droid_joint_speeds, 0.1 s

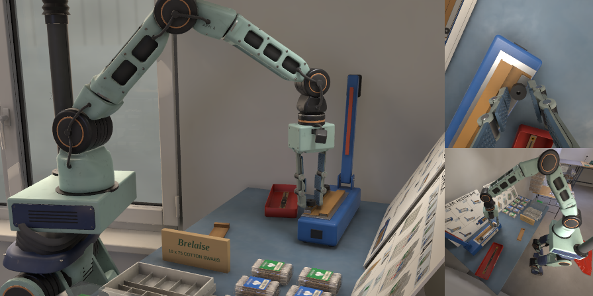R joints 10 38 25 90 -19 57 -97, 570 68 101, 1 -1 -100, -88 -47 -1, 33. Torso joints 363. Base. Camera 512 -1081 463, -13 97 -20, 99 13 -1

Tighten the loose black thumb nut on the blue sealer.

[0.29, 0.10, 0.45, 0.02, -0.38, 0.08, -1.83, 0.76, 0.000, 0.000, 0.000, 0.00]
